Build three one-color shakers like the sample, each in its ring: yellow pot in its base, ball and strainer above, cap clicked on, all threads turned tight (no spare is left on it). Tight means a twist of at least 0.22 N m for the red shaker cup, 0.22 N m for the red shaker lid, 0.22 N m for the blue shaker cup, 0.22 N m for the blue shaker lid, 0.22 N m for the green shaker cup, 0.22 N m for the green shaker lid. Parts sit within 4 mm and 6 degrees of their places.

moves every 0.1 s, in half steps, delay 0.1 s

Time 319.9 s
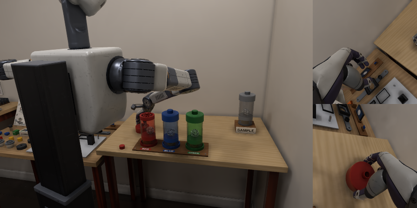C518 R472638565500600500448500586085t515497624i524597625m506597625r490540566l478539559e533554488 L399578581500600501452501412031t515476624i524430625m506430625r490460566l478461560e314534518

Rt501538497i499482501m500485499r500500497
Rt502538496i499481501m500483499r500500497l501501497
R500492500i499480501m500482499r500500497e500490504
R500478500500498500500r500500497l500500498e505478502
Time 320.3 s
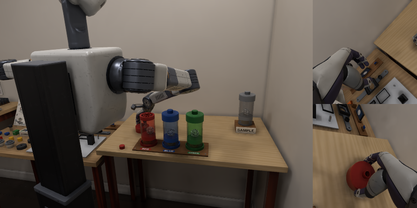C518 R472638565500600500448500586081t515501624i524596625m506597625r490540563l479540556e533554488 L399578581500600501452501412031t515476624i524430625m506430625r490460566l478461560e314534518

R502450493500486500500r500500497l500500498
R503424486500470500500r500500497l500500498
R507408478500454500500
R509404471500440500500t503536496i498480501r500501497l500501498
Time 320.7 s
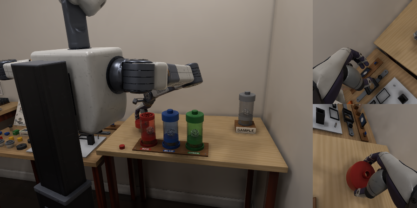C518 R472627563500600500437500578080t515502624i524596625m506597625r490540559l479540554e536547488 L399578581501600501452501412031t515476624i524430625m506430625r490460566l478461560e314534518

R508402465498430501500
R510390462498420501500
R509384460498414501500r500501499l500501499
R510384458498412501500e495474508
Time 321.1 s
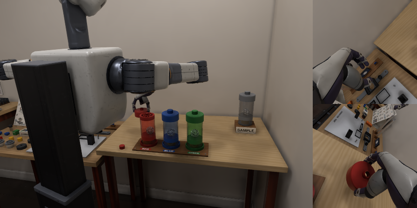C518 R474606556501600500408500538080t515502624i524596625m506597625r490541557l478541552e542543484 L399578581501600501452501412031t515476624i524430625m506430625r490460566l478461560e314534518

R509394456498410501500e483466519
R511418455498410501500r499501499e478470521
R511446455497410499500e469480526
R513472455497412499500e467492527
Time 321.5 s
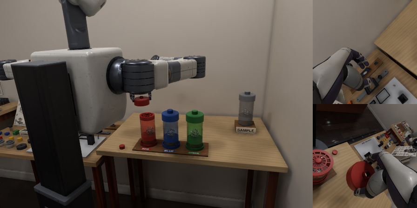C518 R476587547500600501403500477080t515502624i524596625m506597625r490542556l478542551e541537486 L399578581500600501452501412031t515476624i524430625m506430625r490460566l478461560e314534518

R512490453497412499500e470498522
R512500451497412499500e468498524
R512502451497410499500e473494519
R512502453497412499500e478490515
